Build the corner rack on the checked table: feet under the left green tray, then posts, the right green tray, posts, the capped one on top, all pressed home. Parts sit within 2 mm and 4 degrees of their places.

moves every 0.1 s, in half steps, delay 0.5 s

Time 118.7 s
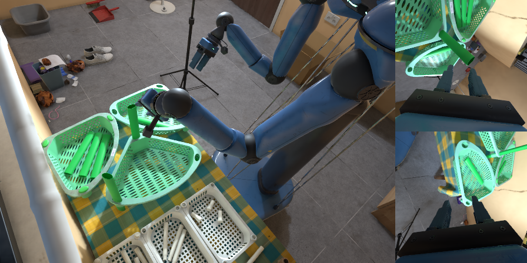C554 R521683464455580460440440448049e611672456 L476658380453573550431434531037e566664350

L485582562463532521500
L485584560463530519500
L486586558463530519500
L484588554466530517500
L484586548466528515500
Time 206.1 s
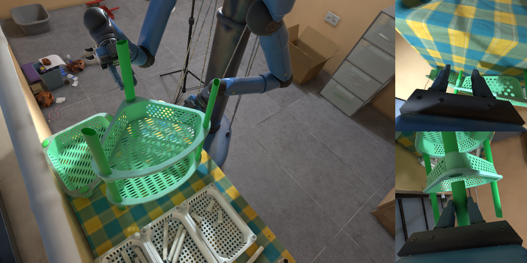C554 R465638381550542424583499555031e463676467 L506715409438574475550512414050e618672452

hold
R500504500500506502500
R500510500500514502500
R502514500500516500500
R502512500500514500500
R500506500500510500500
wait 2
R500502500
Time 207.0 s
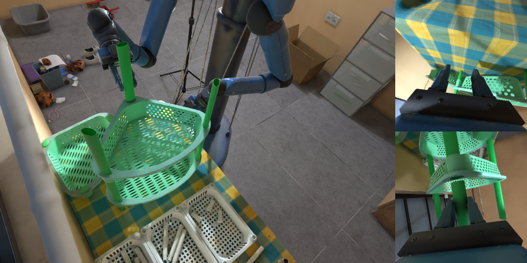C554 R465640381545542421587500549031e464677469 L506715409438574475550512414050e618672452

R500504500
R500506500
R500506500
R500508500
R500508500
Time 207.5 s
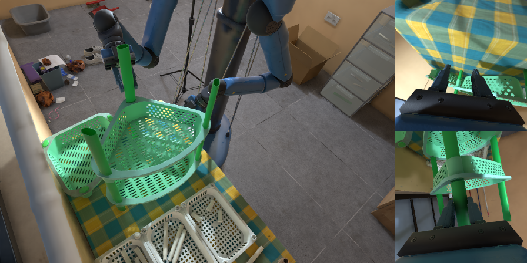C554 R465641381540542419590500544031e467679471 L506715409438574475550512414050e618672452

hold
hold
hold
R500506500
R500514500
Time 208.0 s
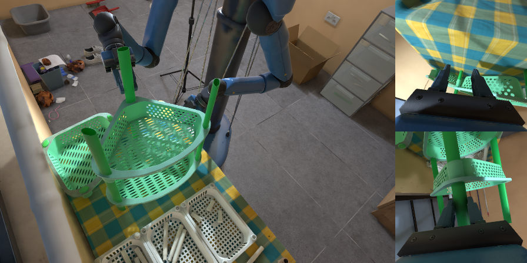C554 R465643381540542419590500544031e468680472 L506715409438574475550512414050e618672452

R500518500
R500516500
R500508500
R500504500500500500500
R500502500
R500500500
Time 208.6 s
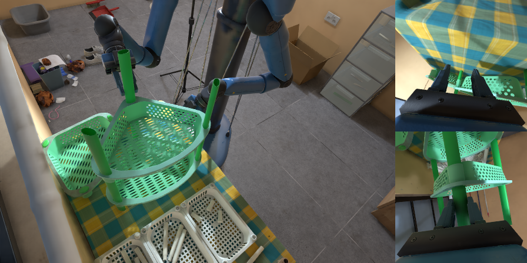C554 R465645381540542419590500544031e468681473 L506715409438574475550512414050e618672452

hold
hold
R500500500
hold
hold
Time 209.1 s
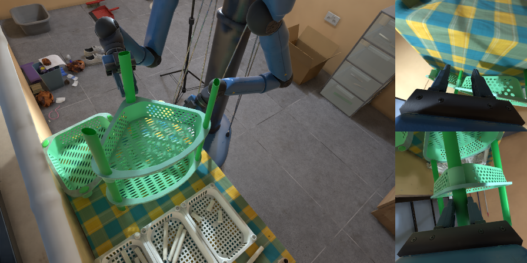C554 R465647381540542419590500544031e469681475 L507715410438574475550512414050e618672452

hold
hold
hold
hold
R500500500500500500519
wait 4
R500498500
hold
hold
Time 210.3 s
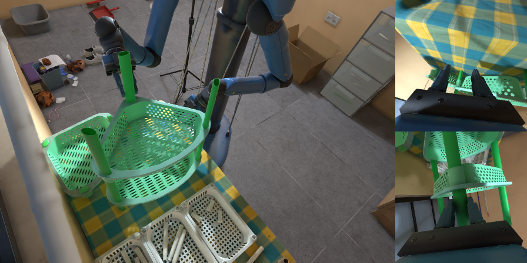C554 R465647381540542419590500544038e469681475 L506715409438574475550512414050e618672452

hold
R493486513
R486472528
R477462540
R470460547502502498500
R454474541508506491500
R440498532513510486500
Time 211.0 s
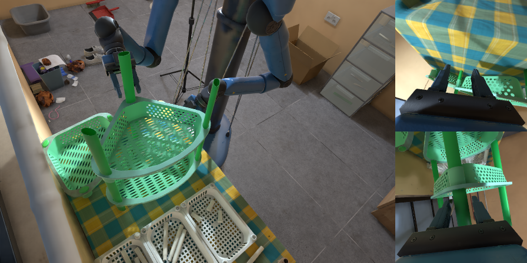C554 R465646382541542419590500545050e469681475 L506715409438574475550512414050e618672452

R423524525520516482500
R412542520525522479500
R408554517527524477500
R411560514530522476500
R414564510530522476500
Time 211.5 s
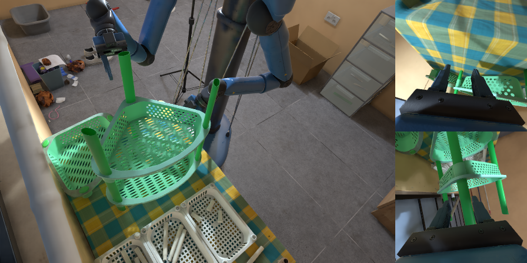C554 R455638392539543419591494541050e462679474 L507715410438574475550512414050e618672452

R416566509527524477500
R418568509527524477500
R421570508529522478500
R423574506529522478500
R425576505529522478500
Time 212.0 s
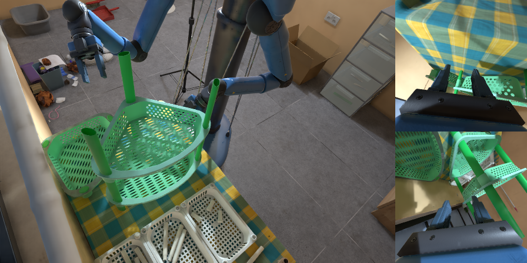C554 R431651397535555424593467518050e454677477 L506715410438574475550512414050e618672452

R428578503531524478500
R432580502531524478500
R439584499532522476500
R443586498534520477500
R456588495533520478500
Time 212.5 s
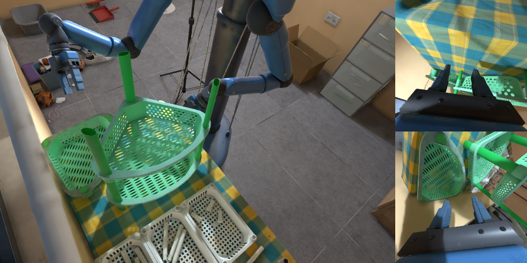C554 R409671399533567434583445487050e447674477 L506715410438574475550512414050e618672452

R471586492528516483500
R492566488519510490500
R505542487509506496500
R508520491504502501500
hold
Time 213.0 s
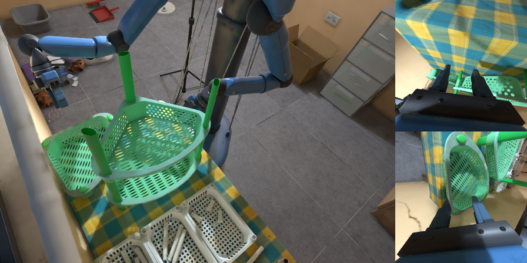C554 R392695399539577449562438453050e436664473 L506715410438574475550512414050e618672452

R500500500
hold
hold
hold
hold
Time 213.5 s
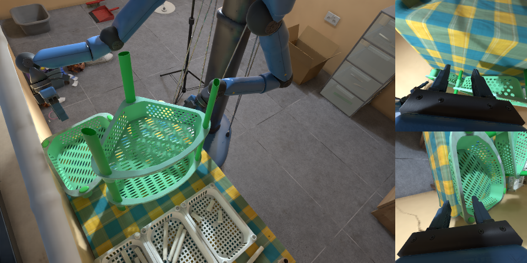C554 R391708397541580456554440442050e432658468 L506715409438574475550512414050e618672452

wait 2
R506512493
R514526484
R521536478
R524542474
R521542476
R519536479
